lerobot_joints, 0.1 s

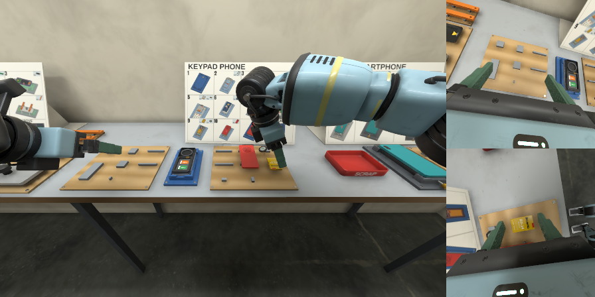R joints 149 15 -105 73 -84 107 143, 612 -161 46, 0 -42 -91, -100 0 0, 69. L joints 151 73 -91 132 -114 76 62, 548 313 110, 75 0 -67, 0 -100 0, 110. Torso joints 208. Base. Head 0 35. Camera 263 0 315, 82 0 -58, 0 -100 0
{"right_j1.pos": 148.6, "right_j2.pos": 14.8, "right_j3.pos": -105.2, "right_j4.pos": 73.1, "right_j5.pos": -83.6, "right_j6.pos": 106.9, "right_j7.pos": 143.2, "right_grip.pos": 62, "left_j1.pos": 150.6, "left_j2.pos": 72.6, "left_j3.pos": -91.3, "left_j4.pos": 131.5, "left_j5.pos": -113.9, "left_j6.pos": 75.7, "left_j7.pos": 62.2, "left_grip.pos": 100, "t1.pos": 208.4, "forward.pos": 0.0, "left.pos": 0.0, "turn_left.pos": 0.0, "pan.pos": 0.0, "tilt.pos": 35.2}

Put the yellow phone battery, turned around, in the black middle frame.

{"right_j1.pos": 148.6, "right_j2.pos": 14.8, "right_j3.pos": -105.2, "right_j4.pos": 73.1, "right_j5.pos": -83.6, "right_j6.pos": 106.9, "right_j7.pos": 143.1, "right_grip.pos": 59, "left_j1.pos": 150.6, "left_j2.pos": 72.7, "left_j3.pos": -91.3, "left_j4.pos": 131.6, "left_j5.pos": -113.9, "left_j6.pos": 75.7, "left_j7.pos": 62.1, "left_grip.pos": 100, "t1.pos": 208.4, "forward.pos": 0.0, "left.pos": 0.1, "turn_left.pos": 0.0, "pan.pos": -0.1, "tilt.pos": 35.3}
